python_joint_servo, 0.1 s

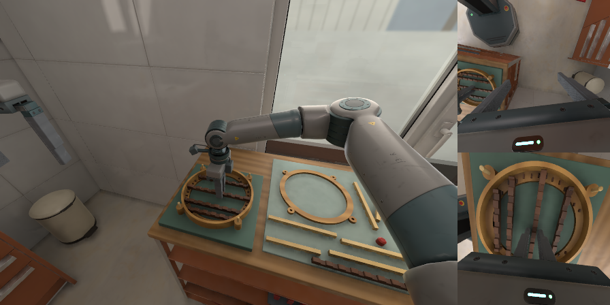R joints 97 16 -104 98 -85 77 10, 580 -4 48, 0 0 -100, 94 -33 0, 21. L joints 129 67 -99 109 113 -110 45, 474 426 319, 0 0 -100, 0 100 0, 128. Torso joints 619. Base. Camera 143 -4 560, 80 -6 -59, -7 -100 0
right.servo_j([1.696, 0.274, -1.811, 1.704, -1.479, 1.348, 0.174])
right.gripper.move(0.021)
left.servo_j([2.245, 1.171, -1.729, 1.899, 1.977, -1.921, 0.779])
left.gripper.move(0.128)
torso.move(0.619)
base.move(0.000, 0.000, 0.000)

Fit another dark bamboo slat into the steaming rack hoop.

right.servo_j([1.736, 0.310, -1.791, 1.742, -1.446, 1.376, 0.181])
left.servo_j([2.246, 1.171, -1.729, 1.900, 1.978, -1.921, 0.780])
